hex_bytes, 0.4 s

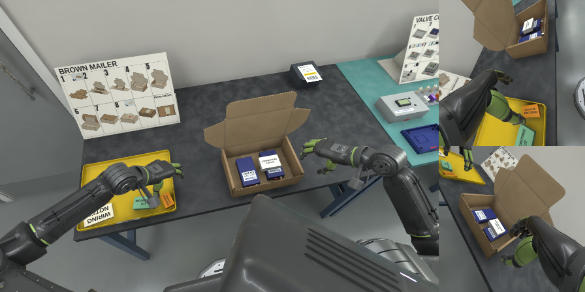R 297 689 376, -17 98 12, -69 -21 69, 56, tips 15 11 125, 21 82 126, 4 82 125, -13 82 121, -27 85 109. L -177 742 325, 0 100 -1, -66 -1 -75, 89, tips 15 5 124, 24 -99 125, 6 -99 125, -10 -40 66, -21 -39 60. Base. Camera 848, -1 84 54, 100 1 0

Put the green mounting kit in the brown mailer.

8048017FF8008008006C080080080080080080080080080080080080080080080066EA4089E8007FE28B119800800800800800800800800800800800800800800800800800800
